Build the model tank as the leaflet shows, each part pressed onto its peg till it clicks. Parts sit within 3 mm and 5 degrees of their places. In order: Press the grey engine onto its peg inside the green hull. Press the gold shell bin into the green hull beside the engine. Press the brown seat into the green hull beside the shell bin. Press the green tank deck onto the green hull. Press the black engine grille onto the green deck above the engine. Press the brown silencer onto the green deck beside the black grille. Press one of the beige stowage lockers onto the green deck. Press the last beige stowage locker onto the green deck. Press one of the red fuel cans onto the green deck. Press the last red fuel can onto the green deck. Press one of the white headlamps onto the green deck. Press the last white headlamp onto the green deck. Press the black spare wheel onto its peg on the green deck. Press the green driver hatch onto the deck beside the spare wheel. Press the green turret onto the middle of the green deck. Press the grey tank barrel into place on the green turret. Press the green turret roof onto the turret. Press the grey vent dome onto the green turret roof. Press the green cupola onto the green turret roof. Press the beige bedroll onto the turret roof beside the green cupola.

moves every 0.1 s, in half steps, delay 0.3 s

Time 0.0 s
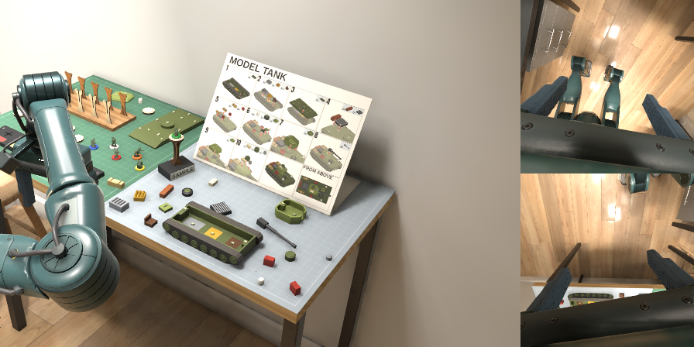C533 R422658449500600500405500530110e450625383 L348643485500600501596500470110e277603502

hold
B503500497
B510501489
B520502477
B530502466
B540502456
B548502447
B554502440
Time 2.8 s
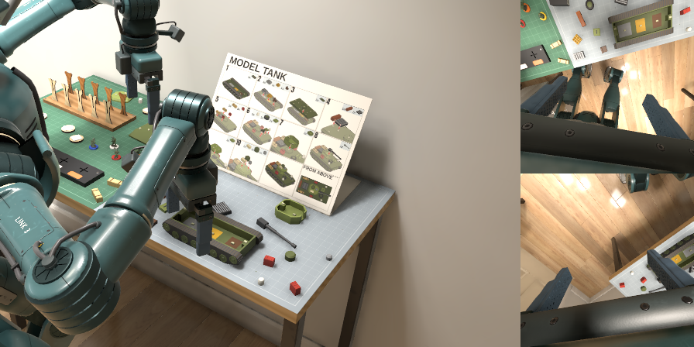C533 R476658443499600500450500587110e451625375 L446643519501600500550500413110e405603580

R482518536500512500460 L488522535500486500500
R470530559500518500460e526472526 L480534558500478500500
R460540579500524500460 L474546576500470500500
R457546588501528498460 L469554587500466500500
R456546593501530498460e552450575 L467556590499464502500
R455546595503530499466e555452593 L466554592500464500500
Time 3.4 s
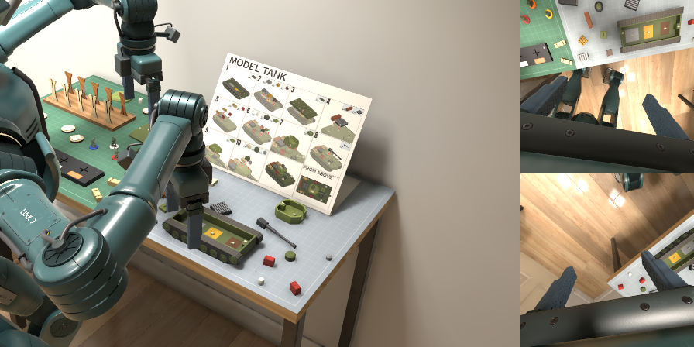C533 R470665455499600499462500593081e457618381 L442650531501600501564500423110e398607590

R454548596503530499500 L466556592500464500500
R452548595503530499500 L466556592500464500500
R453548593503530499500e537466629 L467556590502464501500e422530538
R455548595502530501500e528474636 L468554589502464501500
R455548595502530501500e519486639 L467554590500464500500
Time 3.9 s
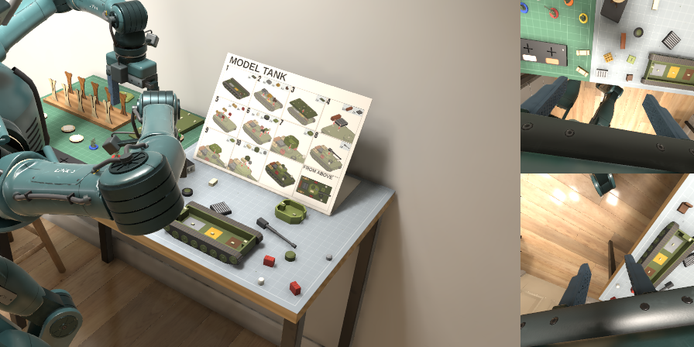C533 R458677478500600499487501599041e471604409 L434665554501600500584499447110e377618607

R454546596503530499500 L466556592500464500500
R454546596501530498500 L466556592501464503500
R455548595501530498500 L467556590502464501500
R456548593503530499500e479520621 L468556589500464500500
R455546595504530498500 L465554589500464500500
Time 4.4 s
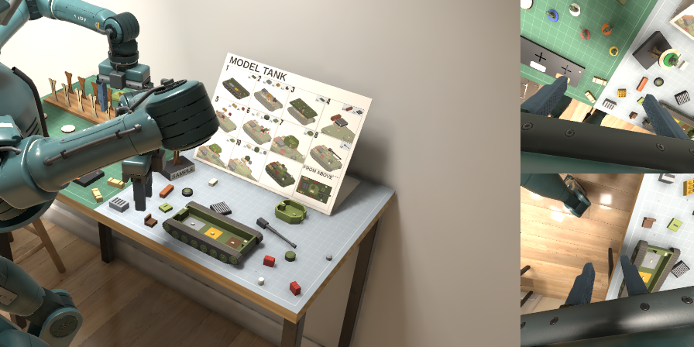C533 R444690503499600499516501599038e475601448 L424680579501600500598500479110e356627614

R459546592504528498500 L468552586500466500500
R464540581503524499500 L472546575502470501500
R469534568503522499500 L478538562502476501500
R479524548503516499500 L485526543500482500500
R488514530500510500500 L492516528501490498500
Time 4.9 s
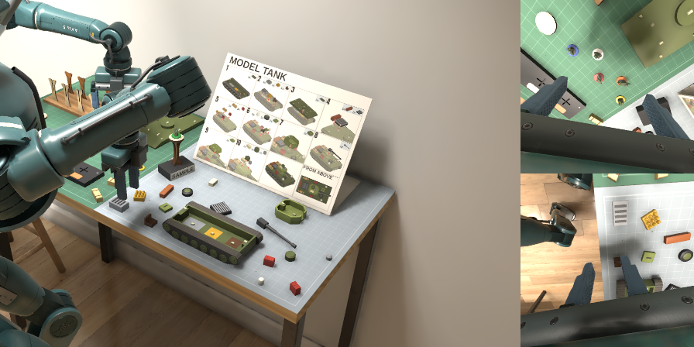C533 R431703528500600499542501591038e468610478 L415695604500600499599500513110e341633614

R495506516 L496508514503496499500
L498502503500498500500
hold
hold
hold
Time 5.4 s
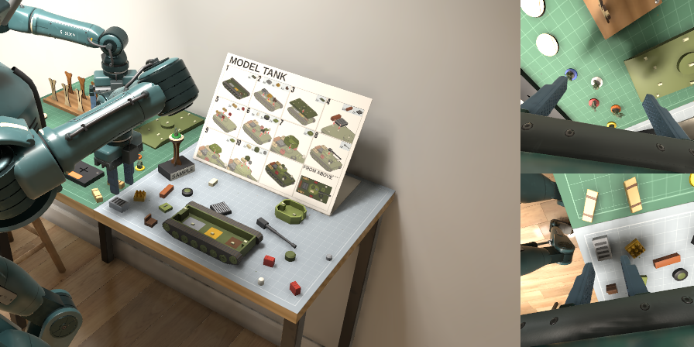C533 R426708538500600499552501586038e464614485 L412701613500600500597500525110e338635614

hold
L501498498
hold
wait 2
R494506499
R486510496
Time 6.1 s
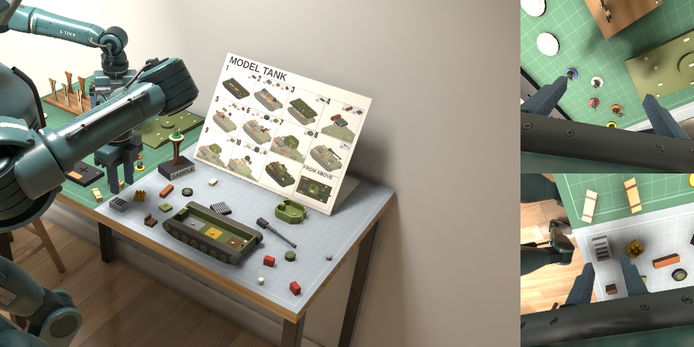C533 R426708538500600500552500586038e464614485 L412701613500600500597500525110e338635614

R485512498
R491514499
R497530501e493510512
R500546500
R500546500
R500538500
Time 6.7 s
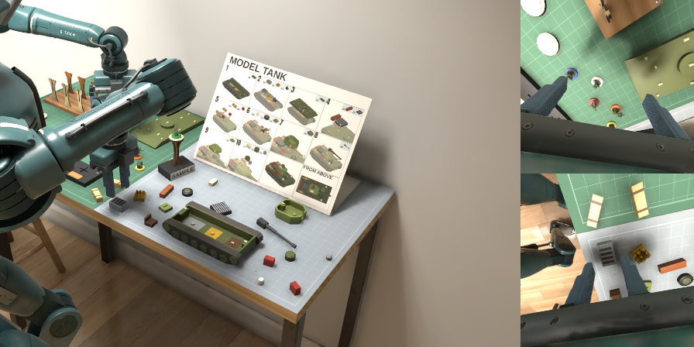C533 R424711537500600500552500586038e462616488 L412701613500600500597500525110e338635614

R500524500
R500510500501500498481
hold
R500500500500500500500
hold
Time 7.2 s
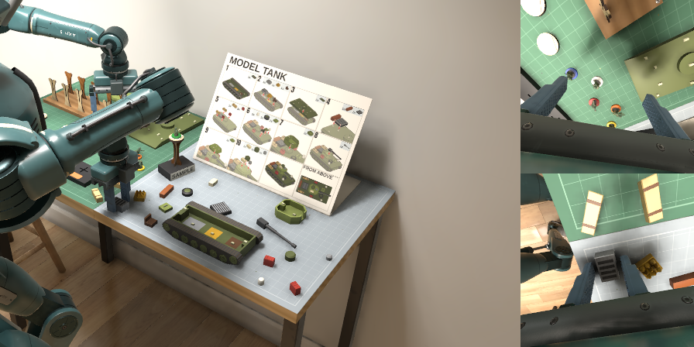C533 R424721537500600500552500586038e461621490 L412701613500600500597500525110e338635614

hold
hold
R500502500500500500494
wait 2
R507482497
R519464493
R546454484
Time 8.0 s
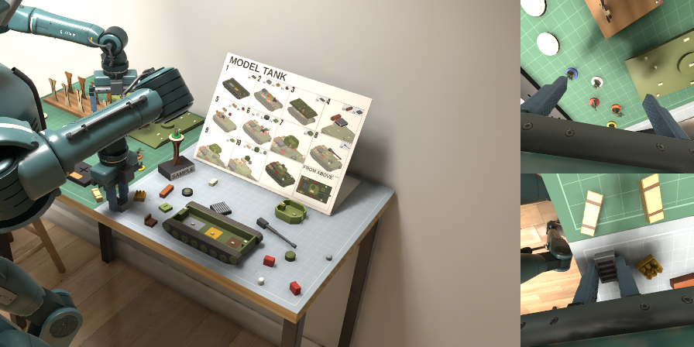C533 R424721537500600500552500586025e461621490 L412701613500600500597500525110e338635614

R569454472500502500500
R589456466
R600462461498502499500
R605470460497502498500
R604482461
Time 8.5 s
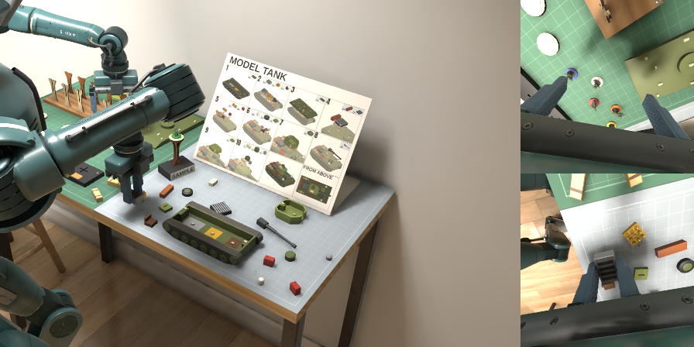C533 R438710532500600501552499585025e470613477 L412701613500600500597500525110e338635614

R595500465e522502446
R580514470498500499500
R553520479
R531522489
R512512496
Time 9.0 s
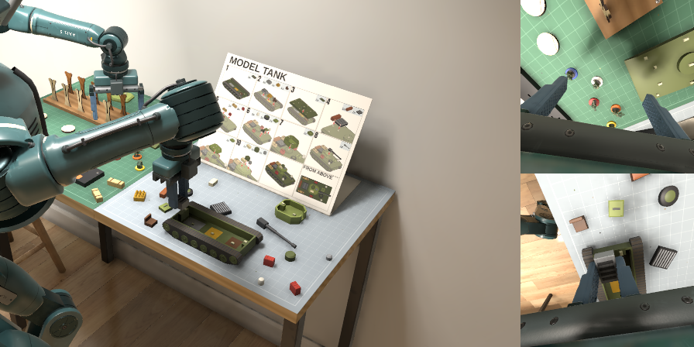C533 R465707522501600499553500585025e477613459 L412700612500600500597500525110e338635614

R503504499
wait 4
R497500501
hold
hold
hold
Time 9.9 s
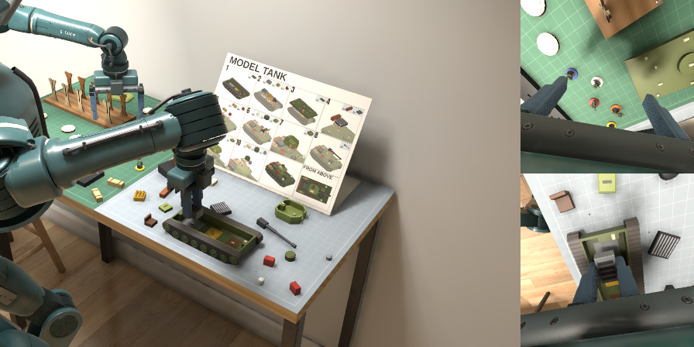C533 R469710521502600499553500585025e478615458 L412701613500600500597500525110e338635614

R501516503
R501532506499502502500
R501532506
R500522500
R501512498
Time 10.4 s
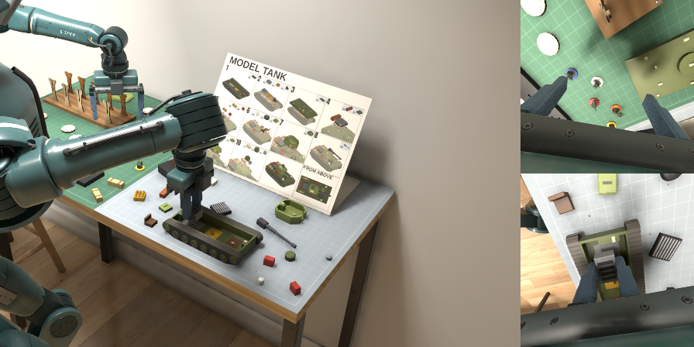C533 R469714522501600499554501584025e478617460 L412701612500600500597500525110e338635614

R500508500
R500510500
R500512500
R500516500
R500522500e503522502
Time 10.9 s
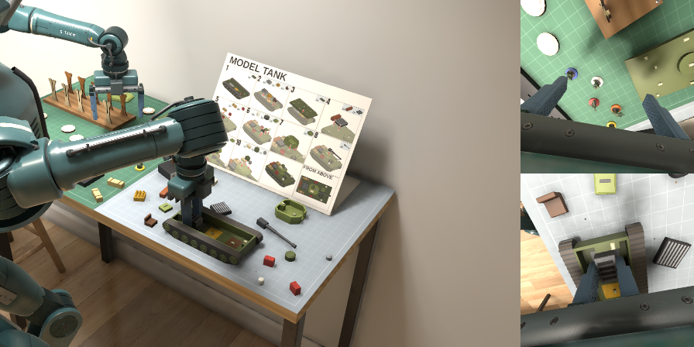C533 R469718522501600498554501584025e479620461 L412701613500600500597500525110e338635614

R500526500e506530499
R500530500e504530500
hold
hold
R500516500
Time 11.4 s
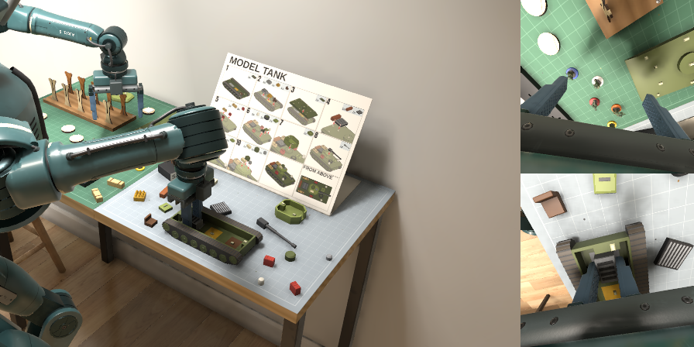C533 R469718522501600499554500584025e479623460 L412700612501600500597500525110e338635614

R498504499
R498500499
hold
hold
R499500502
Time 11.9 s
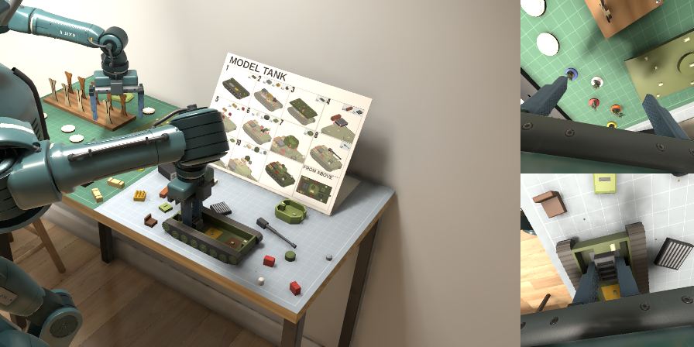C533 R469718522501600498554501584025e480623460 L412701613500600500597500525110e338635614

R499500502502500501510
R499500502502500501505
hold
hold
R500498500
R500480500
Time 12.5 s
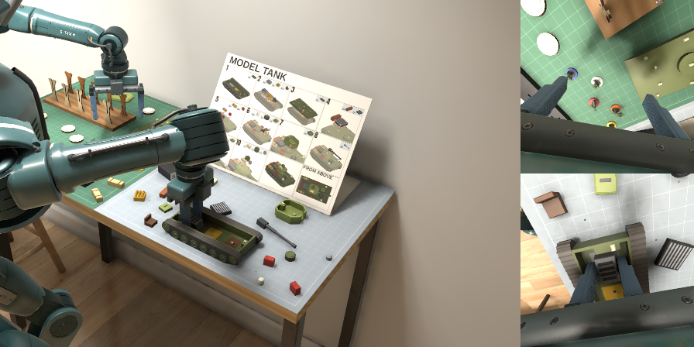C533 R469718522501600499554500584030e480623459 L412700613500600500597500525110e338635614

R499462502500502500500
R491454506500508500500
R479456515500518500508
R458466530500534500500
R439480545502550501500
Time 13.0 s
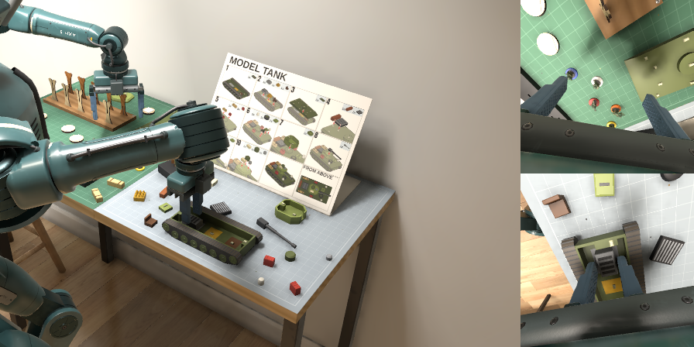C533 R468711522501600499556500583030e479619458 L412700613500600500597500525110e338635614

R426498558503562499500e469490572
R420512563503568499500e461494582
R421520559503568499500
R426522555503564499500
R437520548503554502500
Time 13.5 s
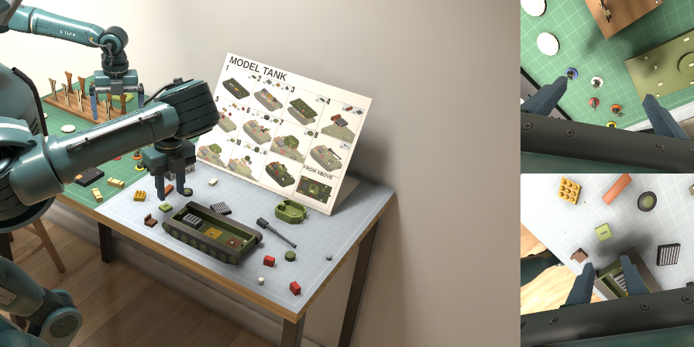C533 R451708535501600499588500547038e472615473 L412701613500600500597500525110e338635614

R451516538503542502500
R465510525502530501500
R479506515501518498500
R490504508501508498500
R498502503502502501500
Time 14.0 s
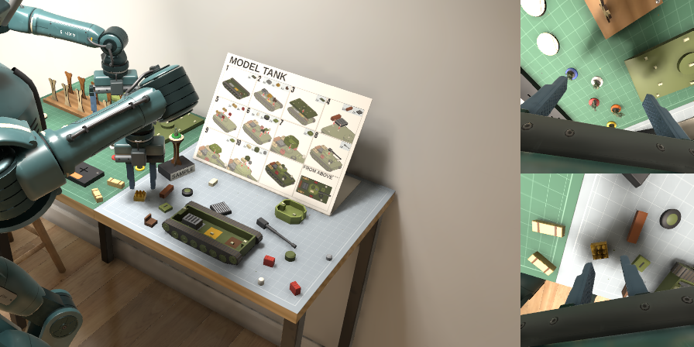C533 R435712546500600500600500502038e463618488 L412701613500600500597500525110e338635614

hold
R501500498500500500500
hold
R500502500
R500516500
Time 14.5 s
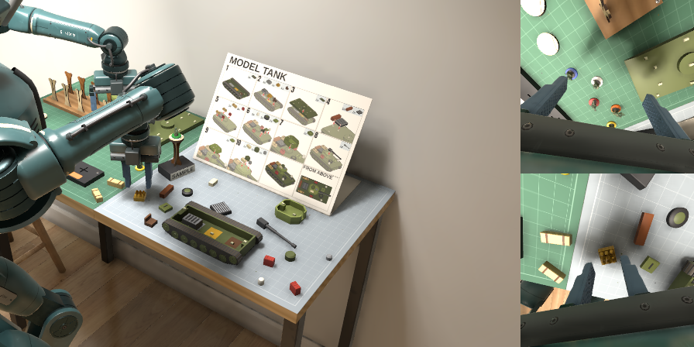C533 R434713547500600500600500498038e462618489 L412701613500600500597500525110e338635614

R502532501
R502538501
R500534500e505534503
R500522500e508530498
R500510500500500500481e503514499
Re500504500 Le503494502
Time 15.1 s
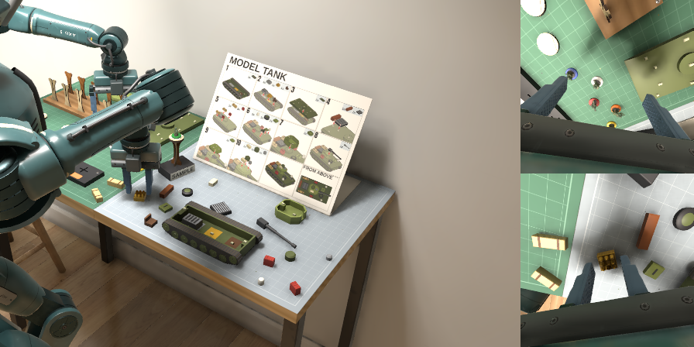C533 R434719547500600500600500498038e462624490 L412701613500600500597500525110e338635614

hold
hold
hold
hold
hold
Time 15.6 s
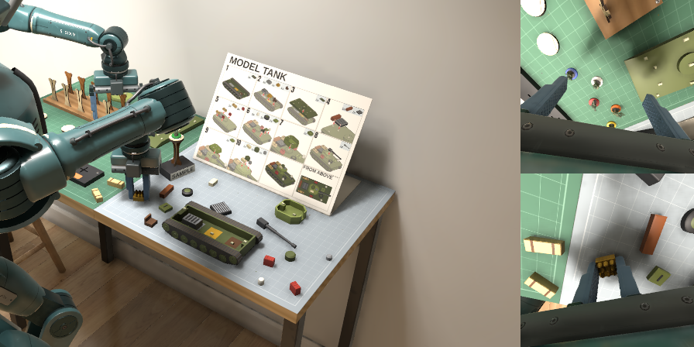C533 R434721547500600500600500498025e462626490 L412700612500600500597500525110e338634614

R505482496500502500500
R516464489500506500500
R538458474500514500500
R558458456500520500500
R575456443500526500500
R584458437499528502500
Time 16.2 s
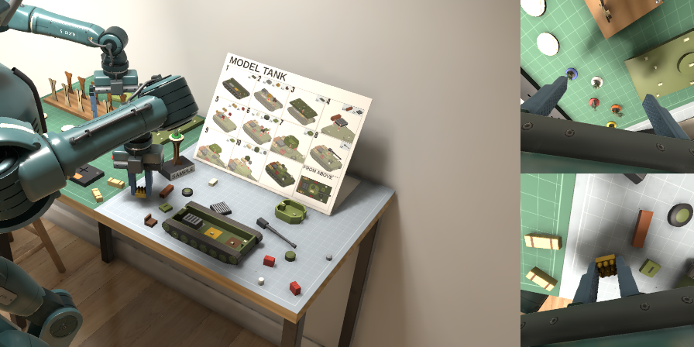C533 R438715545500600500600500493025e465621486 L412701613500600500597500525110e338634614

R589466433499530502500
R592476432500532500500
R591494434498530499500
R588514435498528499500e519502439
R577530444500526500500e517516450
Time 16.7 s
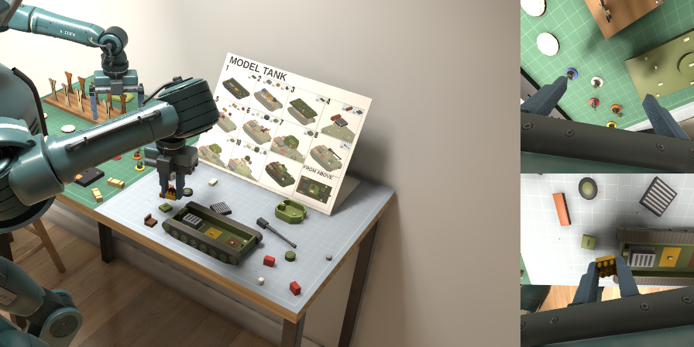C533 R462705528500600500594500466025e476613463 L412701612500600500597500525110e338634614

R560538457500520500500e519538458
R536538473498512499500e514540478
R517530487
R505518496
hold
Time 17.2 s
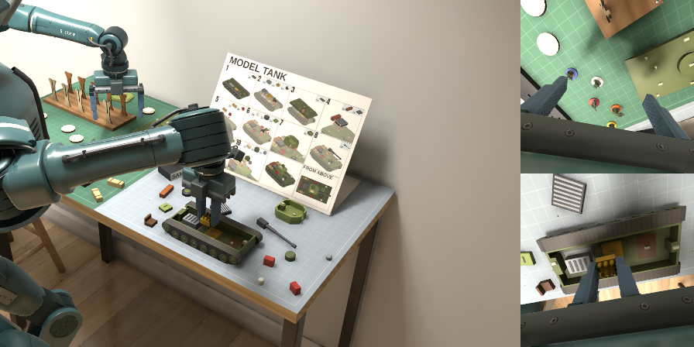C533 R480713514500600499585500447025e481619450 L412701612500600500597500525110e338634614

R500500500500502500500
hold
R501498503500500500500
hold
R500500500
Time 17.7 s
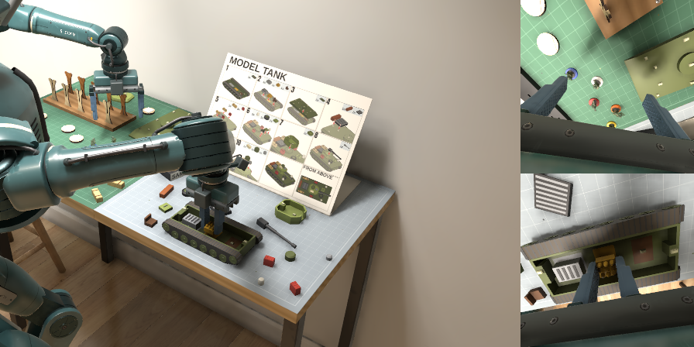C533 R481715514500600499584499446025e482621450 L412701612500600500597500525110e338634614

R499506502
R501512503501498503500
R501512503
R499508502
R500508500
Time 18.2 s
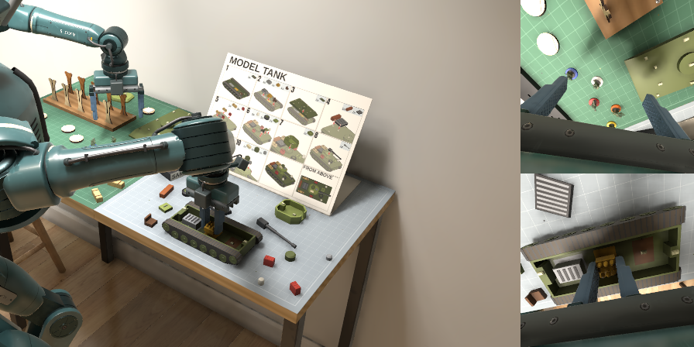C533 R481716514499600499585500447025e482622450 L412701612500600500597500525110e338634614

R500512500
R500516500
R500522500
R500528500
R501532498
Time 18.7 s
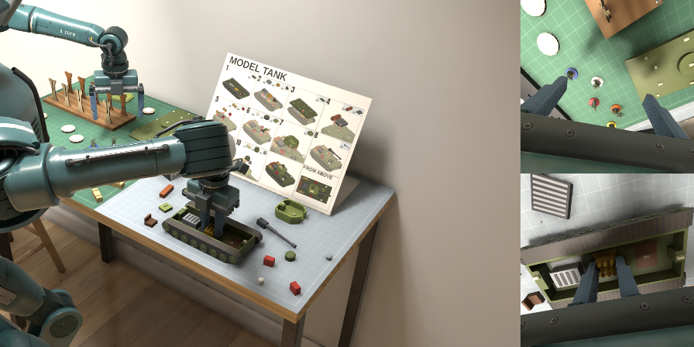C533 R481718515499600499585500447025e482623451 L412700612500600500597500525110e338634614

hold
R501530498
R500516500
R500504500
R500500500
hold
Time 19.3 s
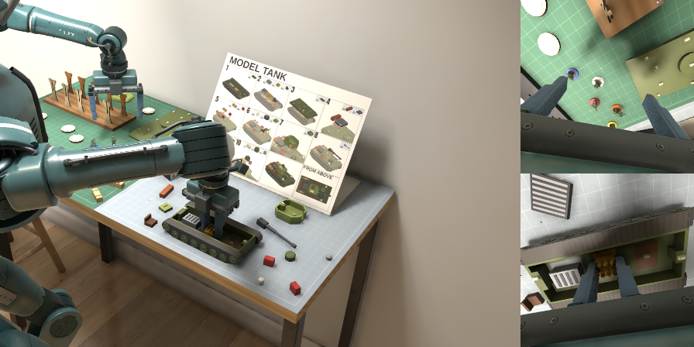C533 R481719515499600499585500447025e482624451 L412701612500600500597500525110e338634614

hold
hold
hold
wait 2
R501502498
hold
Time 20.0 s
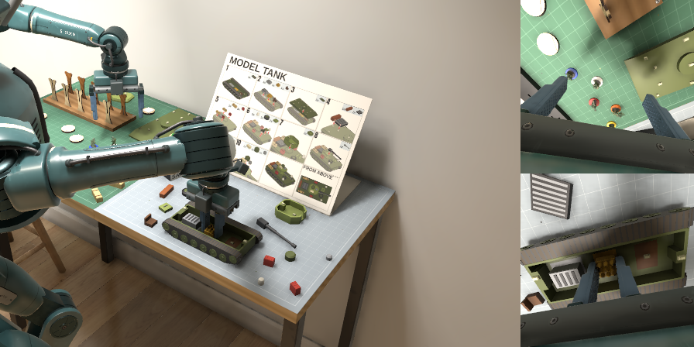C533 R481719515499600500585500447025e482623451 L412700613500600500597500525110e338634614

R501500498499500502500
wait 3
R500502500500500500510
R500502500500500500505
hold
hold
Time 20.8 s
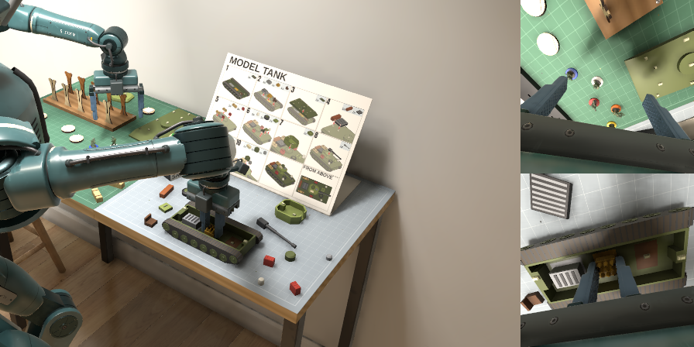C533 R481719514499600499585500447030e482624451 L412701613500600500597500525110e338634614

R500488500
R500468500
R492456502500490500500
R478458505499476502500
R466468509499458502504
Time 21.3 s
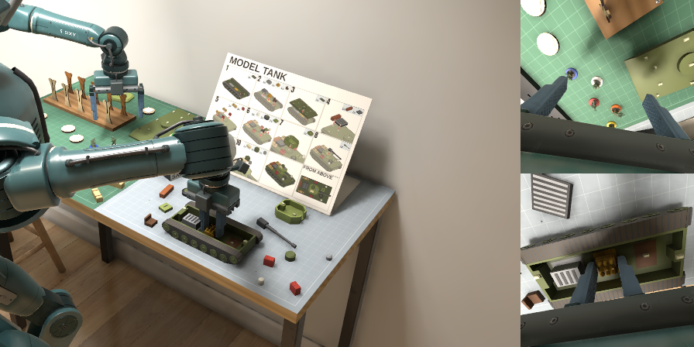C533 R481715514499600499585501447030e482622450 L412701613500600500597500525110e338634614

R452478512500438500500
R444486514500426500500e495488516
R441490515500424500500e493490522
R441492515500422500500e494496525
R441496515499422502500e495498523
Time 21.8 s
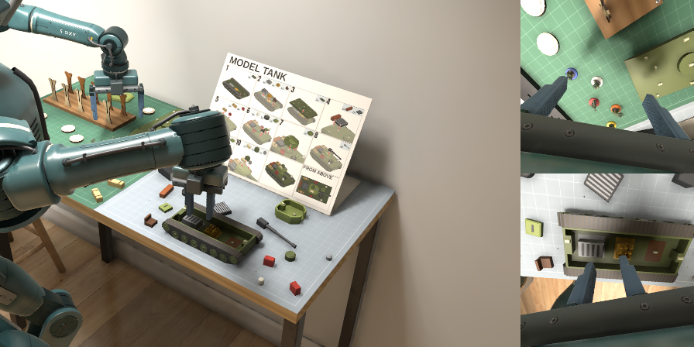C533 R471707517499600499600501491034e481617451 L412700612500600500597500525110e338634614

R441504515499424502500
R440514517500422500500
R444520517500428500500
R451526514500436500500
R463526510500450500500
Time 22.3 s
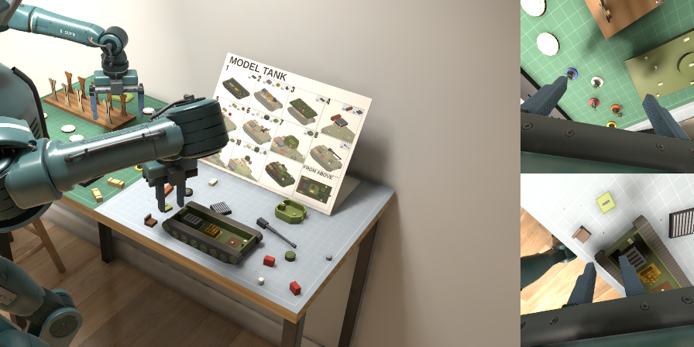C533 R453708521500600500574501567034e479618459 L412701613500600500597500525110e338634614

R475520506500466500500
R486512503500482500500
R494504501
hold
R500500500500500500500
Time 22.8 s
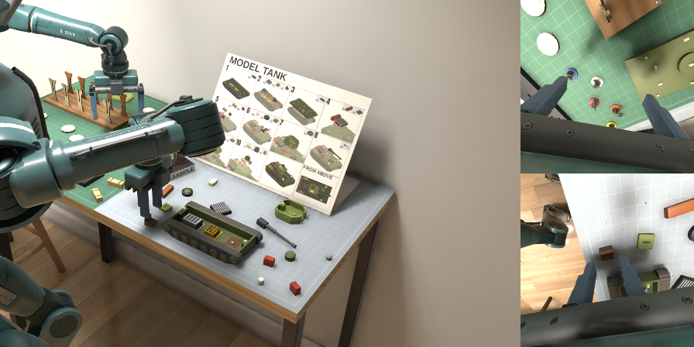C533 R445713523500600500547500588034e477622465 L412701612500600500597500525110e338634614

hold
R502510501
R502526501500502500500
R502534501
R500534500
R500526500
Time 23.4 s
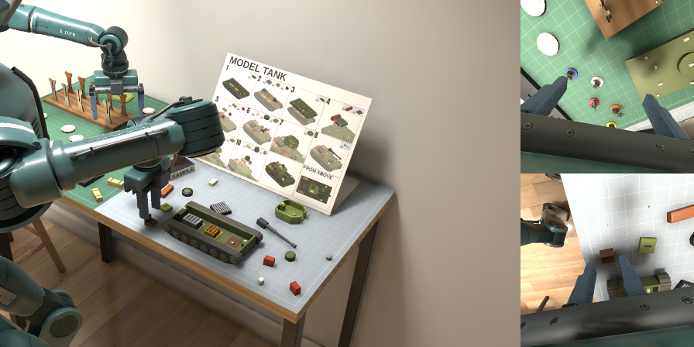C533 R445717523500600500547500588034e477624466 L412701612500600500597500525110e338634614

R500516500e496506510
R502506501500500500481
hold
R500500500
hold
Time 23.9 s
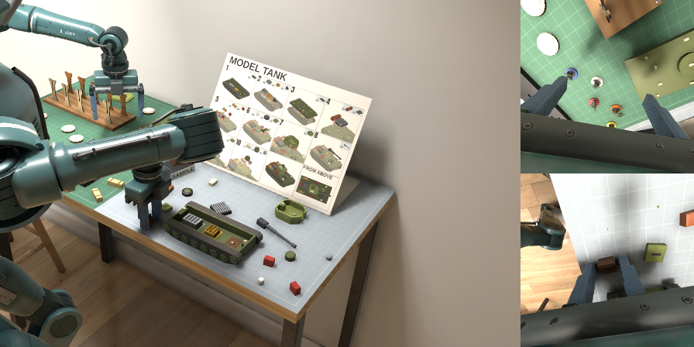C533 R445722524500600500547500588034e477627468 L412701613500600500597500525110e338634614

hold
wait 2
R503480499
R509458496
R522442490500502500500
R538436484
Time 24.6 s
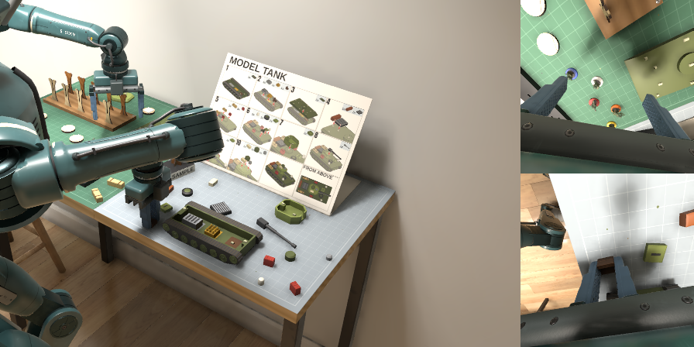C533 R445721524500600500547501588021e477626467 L412701613500600500597500525110e338634614

R561450477500502500500
R583472469498504499500
R598488464498504499500
R606498463498504499500
R606506463498506499500e507506450
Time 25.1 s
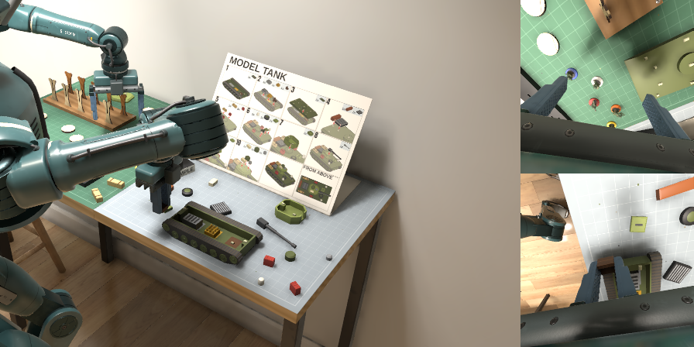C533 R457707520500600500548500588021e480618454 L412701612500600500597500525110e338634614

R603512463e506510461
R586524469499502497500
R566536473499504497500
R543536484
R521530492
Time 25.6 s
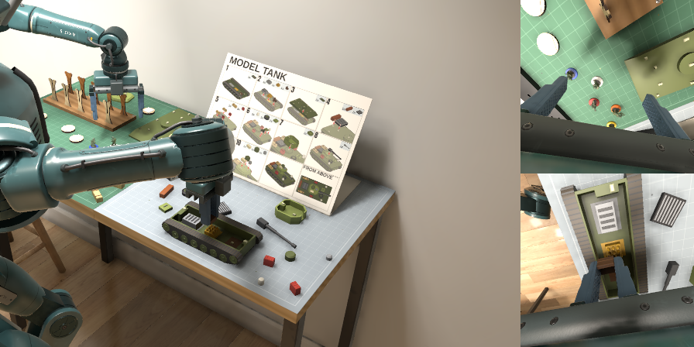C533 R487709509501600499552500585021e483622442 L412701612500600500597500525110e338634614

R507516500
hold
hold
hold
R500500500
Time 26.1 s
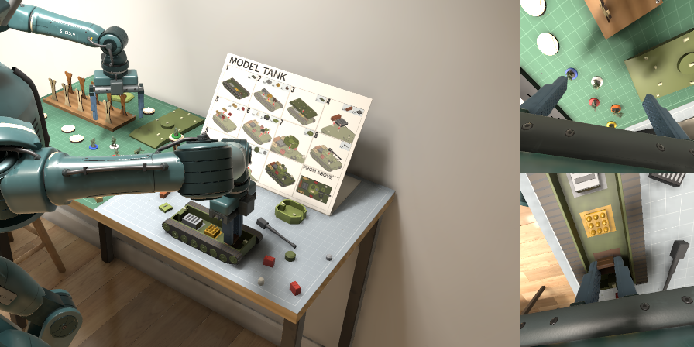C533 R493715507502600499553500585021e483626441 L412701613500600500597500525110e338634614

R500502500
R500506500502500504500
R502512501503500507500
R502512501
R500510500
R500508500
R500510500
